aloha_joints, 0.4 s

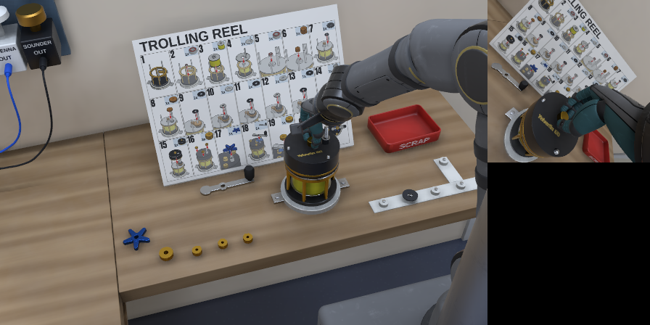R joints -13 12 1 123 -45 12 55, 490 90 965, 1 0 -100, 100 0 1, 11, tips 13 28 104, 20 52 105, 5 51 105. Torso joints 578. Base. Camera -220 350 1658, 70 -13 -70, -23 -97 -6
[-0.219, 0.212, 0.016, 2.144, -0.782, 0.207, 0.958, 0.14, 0.013, 0.028, 0.104, 0.020, 0.052, 0.105, 0.005, 0.051, 0.105, 0.578, 0.000, 0.000, 0.000]

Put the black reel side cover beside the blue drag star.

[-0.093, 0.117, 0.149, 2.104, -0.524, 0.324, 0.685, 0.00, 0.014, 0.038, 0.101, 0.018, 0.045, 0.103, 0.005, 0.048, 0.104, 0.578, 0.000, 0.000, 0.000]
